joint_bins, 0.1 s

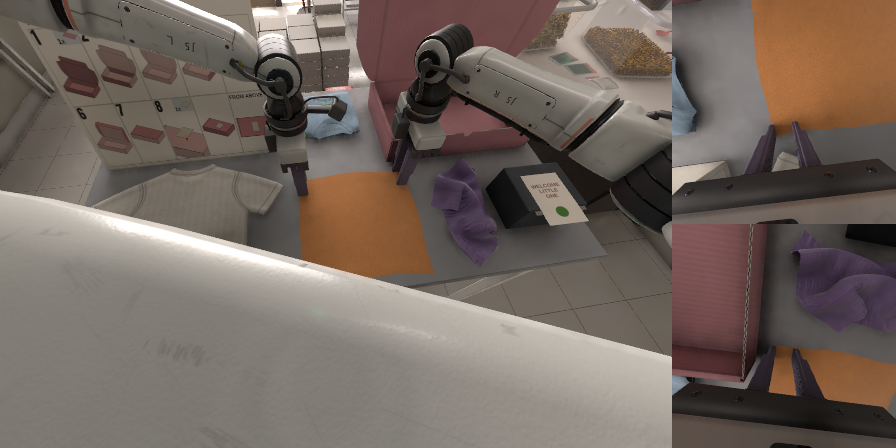R joints 79 10 -84 67 -101 89 -56, 534 -33 813, 0 0 -100, -92 -39 0, 30. L joints 108 36 -126 105 -81 62 -4, 443 182 814, 0 0 -100, -92 -40 0, 30. Torso joints 315. Base. Head 15 62. Camera 132 17 1265, 45 12 -88, 26 -97 0

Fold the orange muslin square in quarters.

128 128 128 129 128 128 128 59 127 128 128 128 127 127 128 60 128 128 128 128 128 128
